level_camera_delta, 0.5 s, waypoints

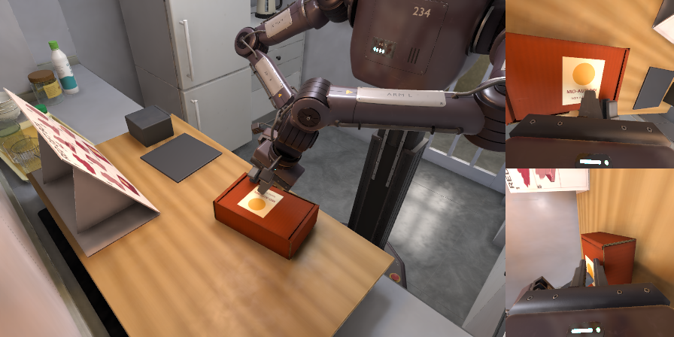R -1 541 625, -53 34 -77, 19 94 28, 13. L 23 539 577, -31 93 21, -76 -37 53, 0. Camera 711, 0 64 77, 100 1 0

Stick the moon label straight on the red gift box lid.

R460450530500500500527 L570430450500500500558
